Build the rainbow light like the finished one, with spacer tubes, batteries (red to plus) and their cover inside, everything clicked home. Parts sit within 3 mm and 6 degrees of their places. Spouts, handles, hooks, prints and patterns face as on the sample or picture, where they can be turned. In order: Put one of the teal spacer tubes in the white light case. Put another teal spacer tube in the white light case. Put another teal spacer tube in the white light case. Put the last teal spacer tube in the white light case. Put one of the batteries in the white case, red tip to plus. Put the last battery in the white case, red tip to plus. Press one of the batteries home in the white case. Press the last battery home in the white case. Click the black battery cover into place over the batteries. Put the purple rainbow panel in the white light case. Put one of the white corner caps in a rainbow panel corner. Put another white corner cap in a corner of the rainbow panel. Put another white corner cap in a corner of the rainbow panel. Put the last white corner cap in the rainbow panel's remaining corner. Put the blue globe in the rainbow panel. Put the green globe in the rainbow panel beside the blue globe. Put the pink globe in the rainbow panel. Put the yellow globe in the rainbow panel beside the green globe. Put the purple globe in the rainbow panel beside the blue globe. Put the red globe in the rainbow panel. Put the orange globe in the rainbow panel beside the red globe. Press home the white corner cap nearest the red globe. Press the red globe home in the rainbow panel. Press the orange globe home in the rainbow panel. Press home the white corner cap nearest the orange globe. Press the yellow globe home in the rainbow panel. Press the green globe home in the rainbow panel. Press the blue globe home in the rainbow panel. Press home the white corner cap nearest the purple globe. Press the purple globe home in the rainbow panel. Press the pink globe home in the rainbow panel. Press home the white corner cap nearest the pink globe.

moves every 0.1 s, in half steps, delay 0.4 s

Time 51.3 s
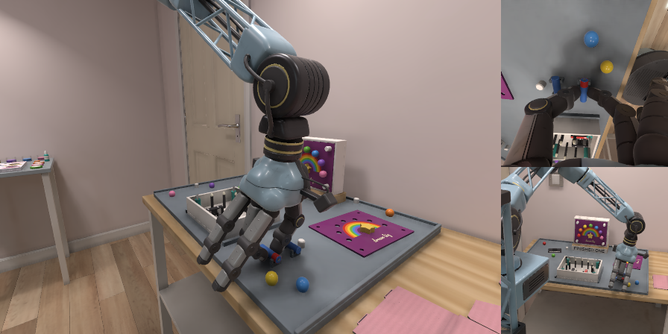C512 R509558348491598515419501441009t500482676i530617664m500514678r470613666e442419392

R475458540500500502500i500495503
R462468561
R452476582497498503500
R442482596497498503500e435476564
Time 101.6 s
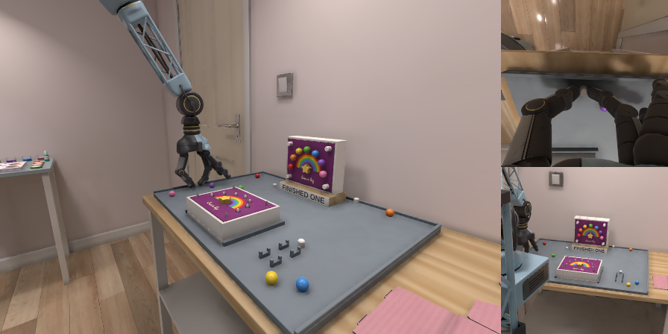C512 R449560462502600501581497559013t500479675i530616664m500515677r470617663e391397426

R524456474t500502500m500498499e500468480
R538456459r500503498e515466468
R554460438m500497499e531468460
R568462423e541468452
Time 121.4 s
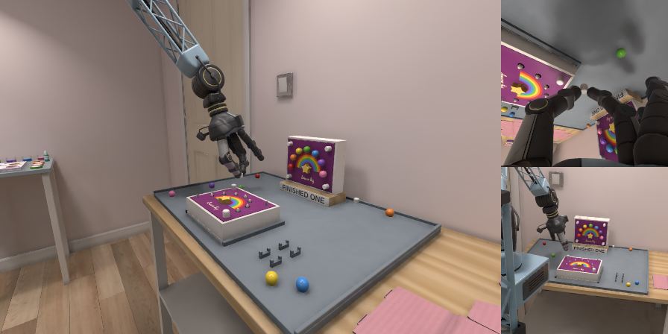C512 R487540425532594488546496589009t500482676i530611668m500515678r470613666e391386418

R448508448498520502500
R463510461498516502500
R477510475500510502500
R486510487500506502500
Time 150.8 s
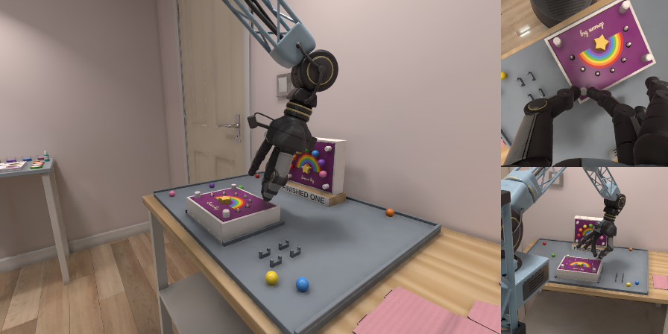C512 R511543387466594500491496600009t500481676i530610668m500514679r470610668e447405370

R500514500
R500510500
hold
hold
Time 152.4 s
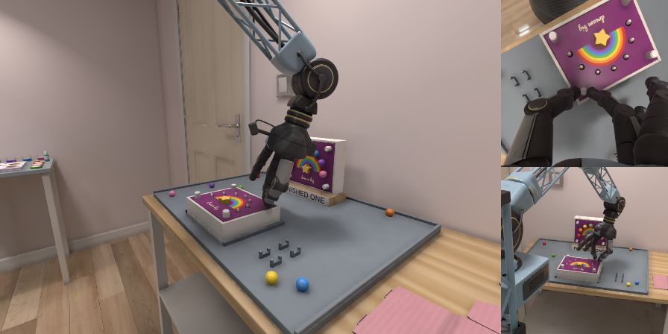C512 R511547387466594500491496600010t500481676i530610668m500514679r470610668e448408371

Rt500490499i500507495m500510499r500508495
Rt500493499i500509494m500508499r500509494
Rt500497500i500511492r500509494
Rt500501500i500507495m500501500r500508494
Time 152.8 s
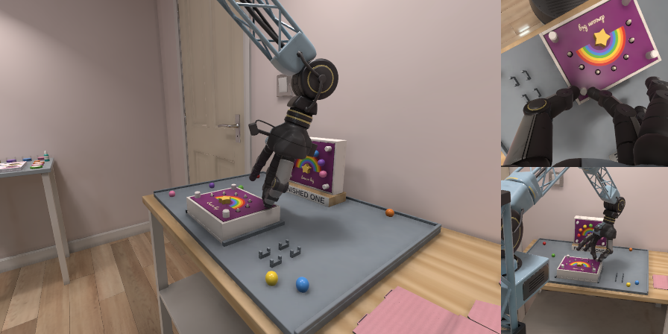C512 R511547387466594500491496600014t500479676i530610667m500516679r470610668e448408371

Ri500505496
R500496500r500503497
R500488500i500502499
R502480492500502498500r500501499
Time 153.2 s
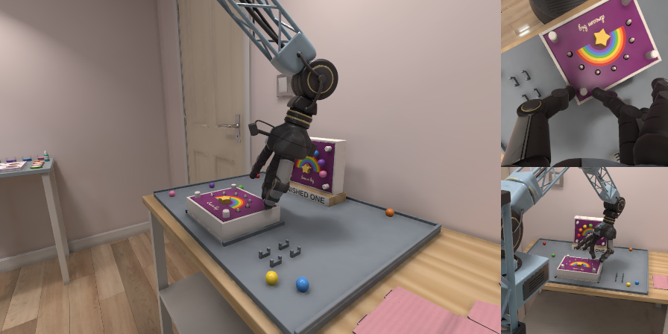C512 R511547387466594500491496600029t500472676i530620660m500524678r470620661e448408371

R502472480499506496500e491474496
R507472460499514494500e488466487
R509478439500524490500i500502498
R513490411499534485500
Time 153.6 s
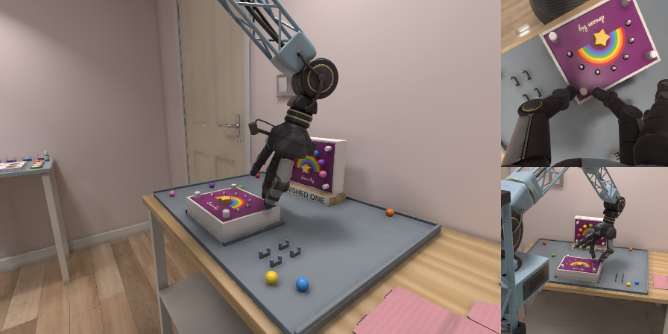C512 R511546387466594500491496600027t500473676i530625657m500524678r470624658e447407370

R515496393498540481500
R517502383496544481500
R518506381494546480500e494470460
R518514381492546480500e497480469
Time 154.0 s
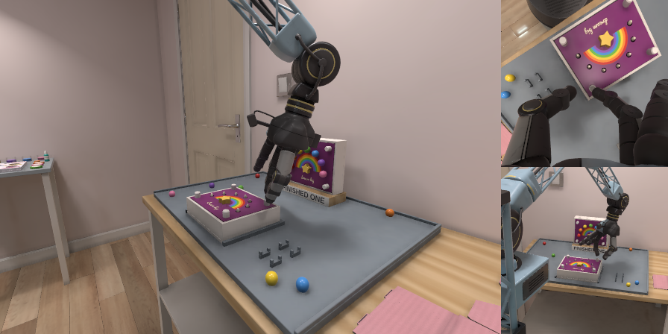C512 R512541380470595503500497600027t500473676i530623659m500524678r470625657e446401368

R517520385490546481500e500490473
R514526397489540483500e505500478
R512530415491534486500
R510532437492526490500
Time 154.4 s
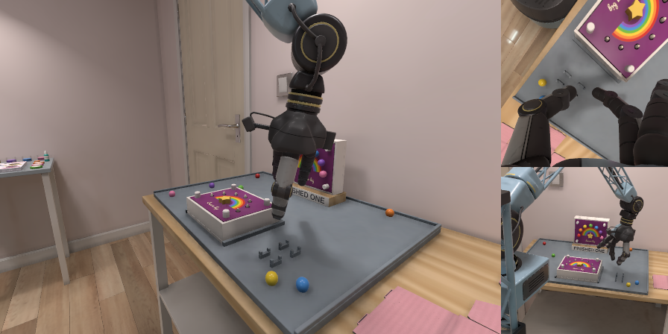C512 R517542355486599508534497594027t500473676i530623659m500524678r470625657e444392356

R505534458493516492500
R503528476497508497500
R502520490498504498500
hold
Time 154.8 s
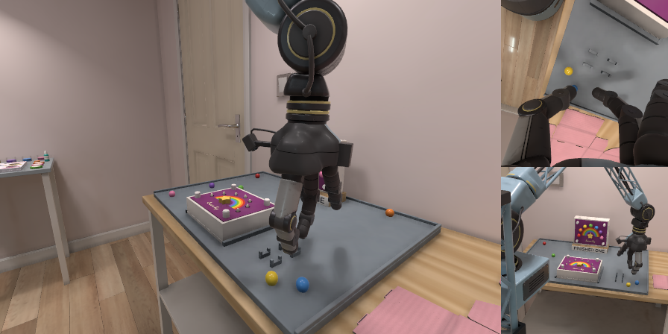C512 R520548335499600504558498581027t500473676i530623659m500524678r470625657e446394352

R500504502
hold
R498500500
hold
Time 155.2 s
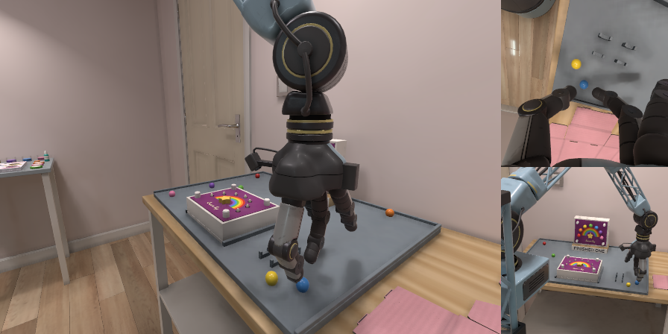C512 R521553330501600502563498578027t500473676i530623659m500524678r470625657e448396351

hold
hold
R500508500
R500514498
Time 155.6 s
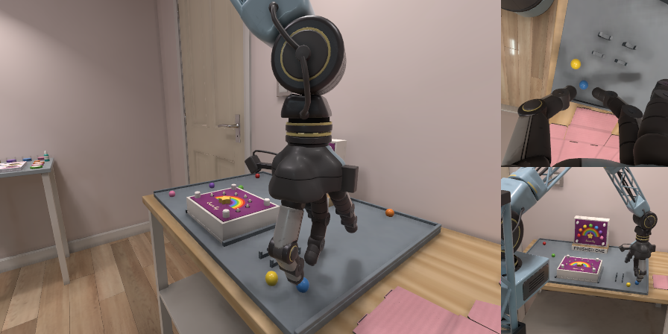C512 R520553330501600502563498578027t500473676i530623659m500524678r470625657e448396351

R500524498
R500528500
R500526502
R500518500
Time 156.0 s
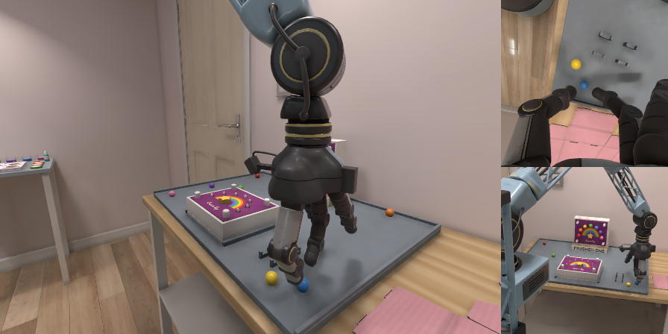C512 R520554330501600502563498578027t500473676i530623659m500524678r470625657e449397351

R498512500
hold
R500502500
hold
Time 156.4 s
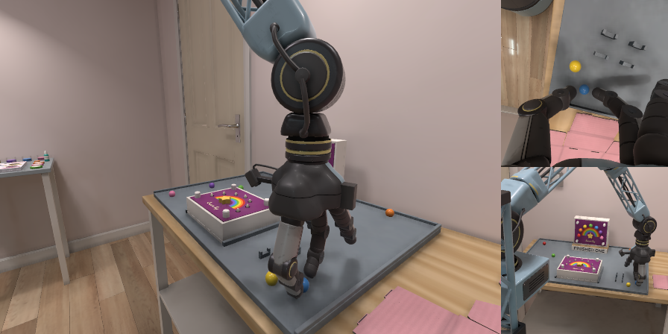C512 R521559330501600502563498578027t500473676i530623659m500524678r470625657e450401350

hold
Rt500503500i500502498m500497500
Rt500504500m500495500
Rt500504500m500495500
Rt500504500m500495500
Rt500504500m500495500
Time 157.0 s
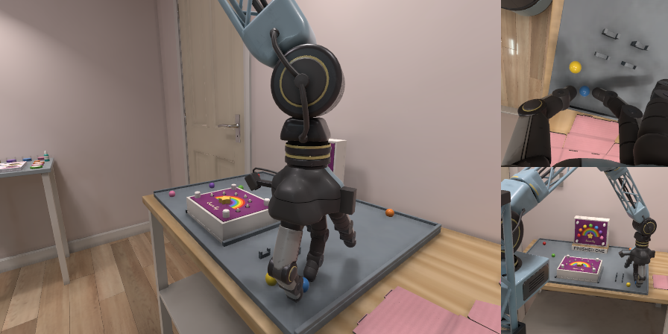C512 R521560330501600502563498578026t500474676i530623659m500524678r470625657e451401350

Rt500504500m500495500
Rt500501500i500502498m500498499
Rt500502499i500499500m500496498r500495504
R500498500i500498502r500493506
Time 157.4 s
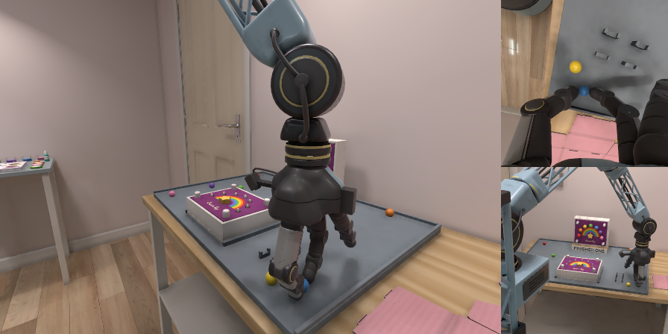C512 R521560330501600502563498578017t500478676i530622659m500518679r470625657e451401350

R500490500t500504499i500498502m500494498r500493506
R498476508i500499500r500492506
R494462519
R487456540i500498501r500495503e474466535
R480456565i500494504r500497502
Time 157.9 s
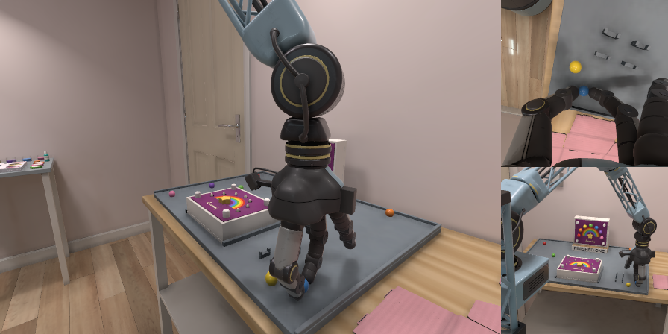C512 R521560330501600502563498578016t500478676i530618663m500517678r470621660e451401350

R470462590
R465464607
R460470616
R461472623e452476580
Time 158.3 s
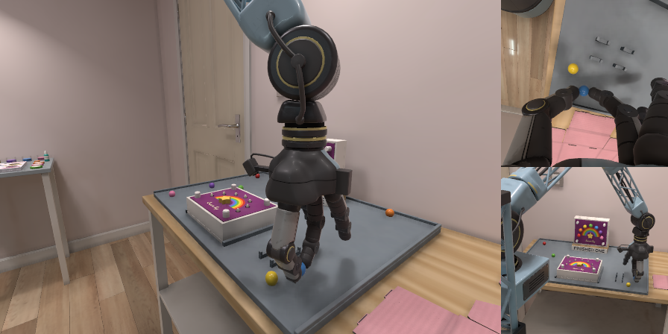C512 R519552335502600502563498578015t500478676i530616664m500517678r470612666e446394356

R461478623
R462480621
R462488610
R466492599
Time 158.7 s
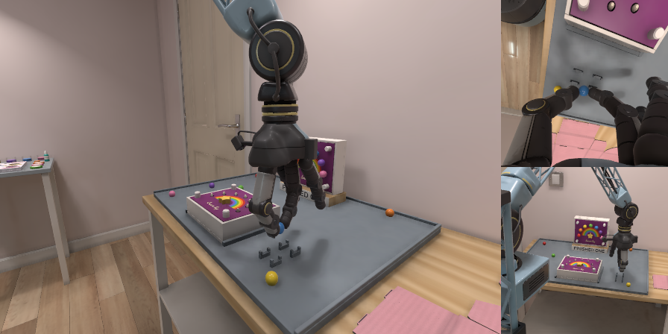C512 R511546357502600502563498578015t500478676i530611667m500517678r470611667e436387370

R474498582
R481504561e479506539
R488508538
R493510521
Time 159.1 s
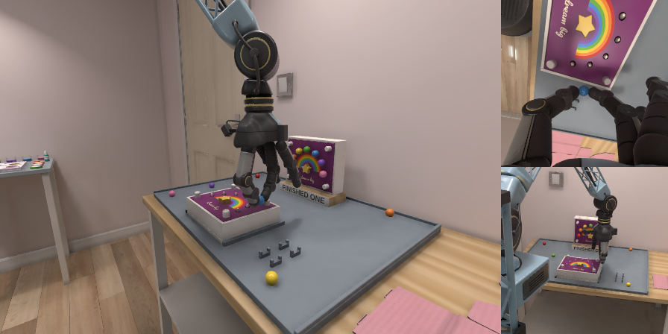C512 R504542381501600501563498578015t500478676i530611667m500517678r470611667e428385383

R498508508
R500504502
hold
hold
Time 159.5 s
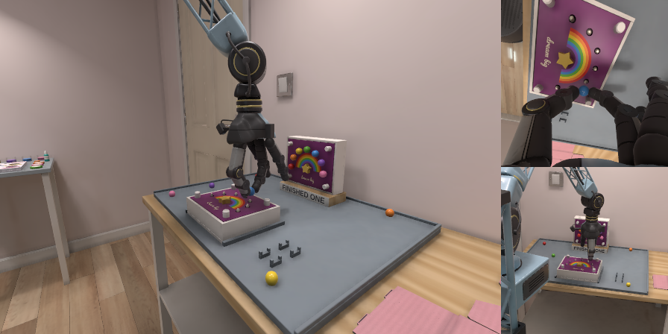C512 R500543392501600501563498578015t500478676i530611667m500517678r470611667e425386389

hold
hold
R500504500
R500510500
R500514500
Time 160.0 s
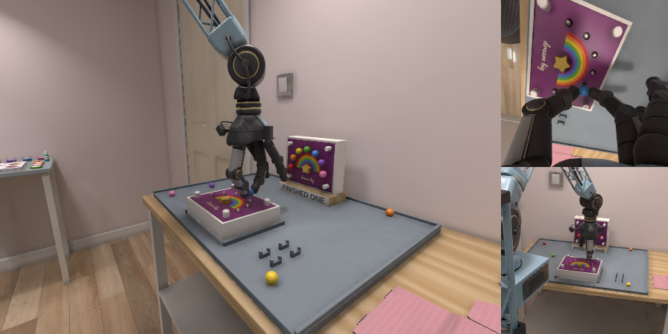C512 R500544393501600502563498578015t500478676i530611667m500517678r470611667e425386389

R500514500
R498512500
R498510500
R500506500
hold
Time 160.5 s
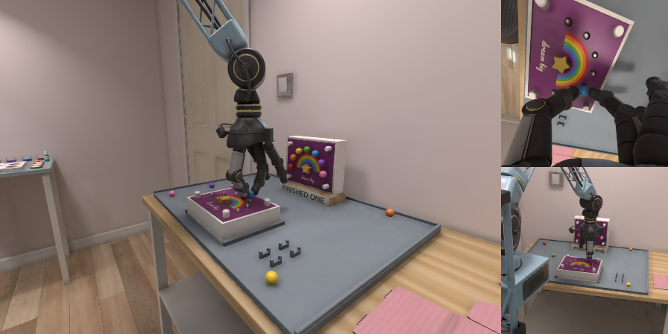C512 R500546393501600502563498578015t500478676i530611667m500517678r470611667e426388389

R500500500m500496499r500499501
hold
hold
Rt500502499m500497499
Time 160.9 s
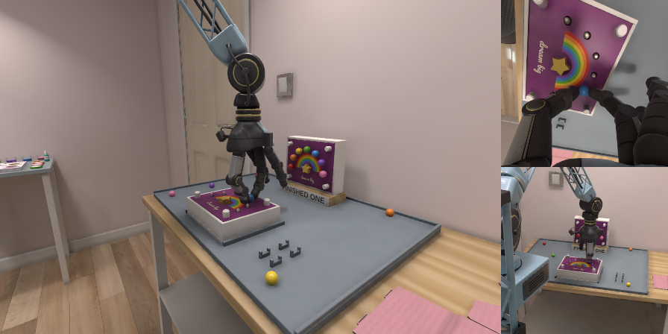C512 R500547393501600502563498578015t500478676i530611667m500517678r470611667e427389389

Rt500499500m500499500r500501499
Rm500501500
Rt500499500
Rt500499500m500501500
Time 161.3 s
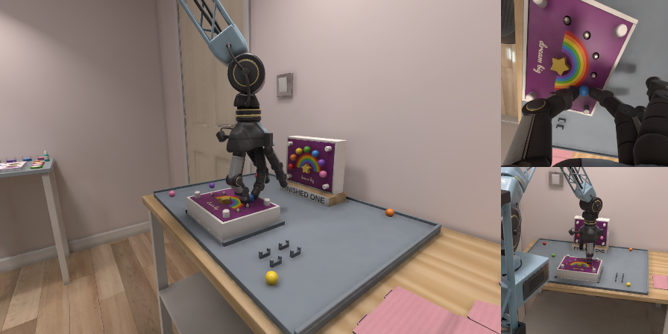C512 R500547393501600502563498578015t500479676i530611667m500517678r470610668e427389389

Rt500498500m500501500
Rt500495500m500504500
Rt500496500i500502499m500505500r500501499
Rt500498500i500507495r500507495
Ri500510493r500510493
R500496500i500509493r500510493
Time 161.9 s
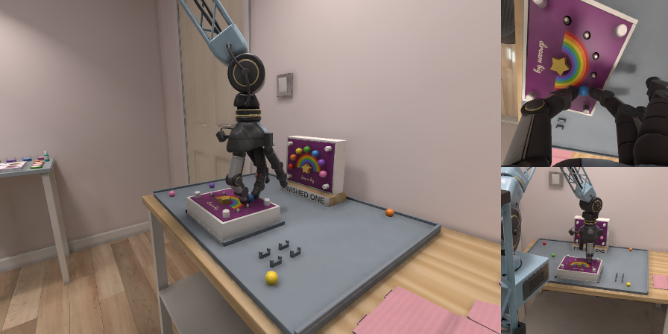C512 R500547393501600502563498578019t500477676i530611667m500519678r470611667e427389389

R500490500i500506495r500506495
R500478500i500503497
R500466502i500505496r500503497
R497462516
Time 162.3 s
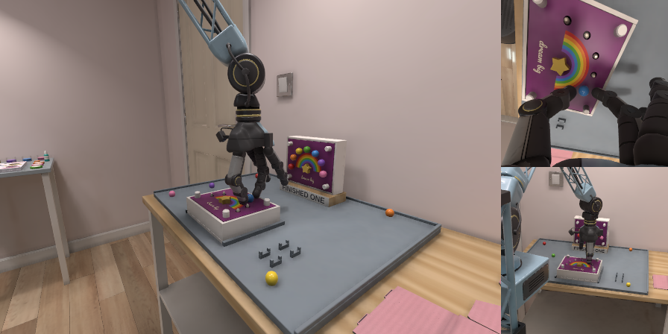C512 R500547393501600502563498578027t500473676i530620661m500524679r470620661e427389389

R494472538i500503497
R492484564r500504496
R488494583
R485500599r500504496e469518557
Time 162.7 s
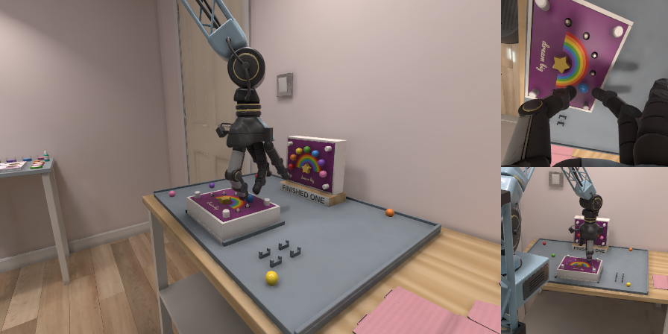C512 R500542393501600502563498578027t500473676i530623659m500524679r470621660e424385389

R482504611e468526563
R481510617e470532561
R483514617e473536558
R484520613e478540555
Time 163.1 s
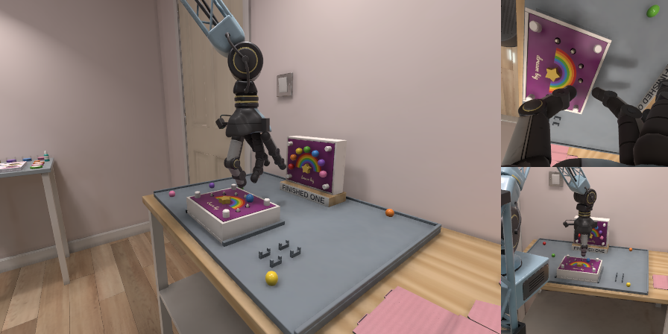C512 R498539407501600502563498578027t500473676i530624657m500524679r470622660e419386397

R483526609e481544551
R485530597e484546546
R487532579
R491534559
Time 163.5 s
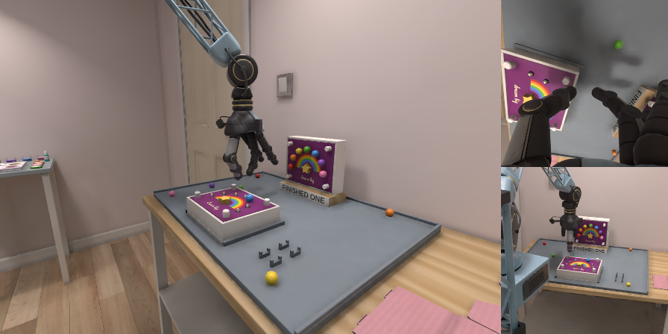C512 R494542430501600501563499578027t500473676i530624657m500524679r470622660e413394409

R494534538
R497526522
R498518508
R500508502
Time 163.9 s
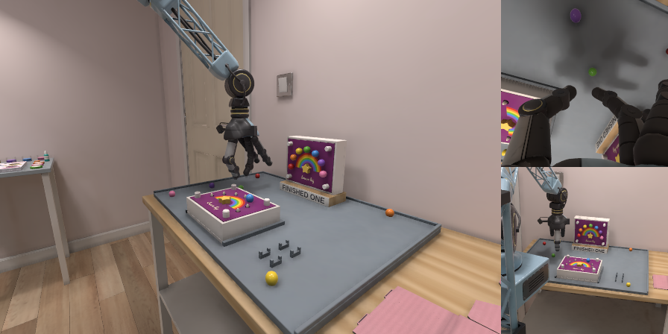C512 R491548449501600501563499578027t500473676i530625657m500524679r470622660e410403417

hold
hold
hold
hold
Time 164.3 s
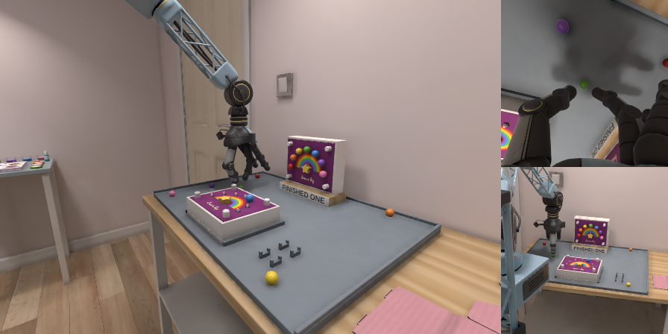C512 R491553453501600501563498578027t500473676i530625657m500524679r470622660e411406419

hold
R502506500
R502514498
R500524498
R500528498
R498526500
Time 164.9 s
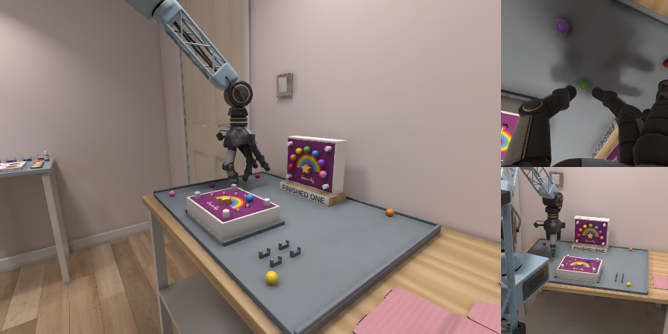C512 R491553453501600501563498578027t500473676i530625657m500524679r470622660e411407419

R500520500
R500512500
hold
R500502500
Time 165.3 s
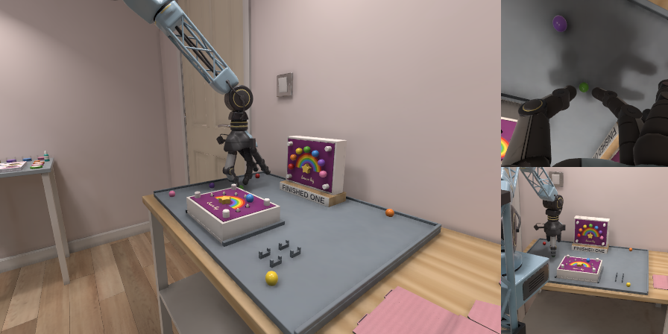C512 R491557453501600501563498578027t500473676i530625657m500524679r470622660e413409419

hold
Rt500501500
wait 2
Rt500504500m500495500r500503497
Rt500505500m500494500
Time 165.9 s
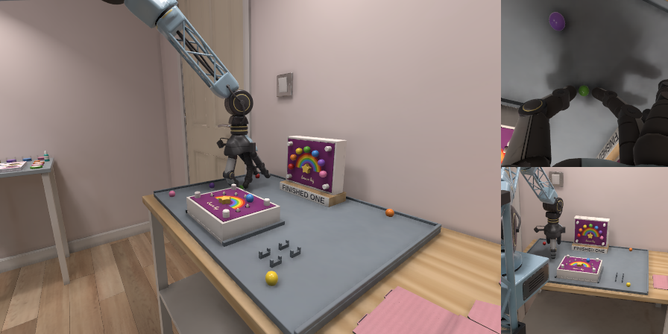C512 R491560453501600501563498578027t500473676i530625657m500524679r470622660e413411420

Rt500505500m500494500
Rt500505500m500494500
Rt500505500m500494500
Rt500501500m500497499
Rt500503498i500496503m500495497r500502498
Ri500493506m500495497r500499500
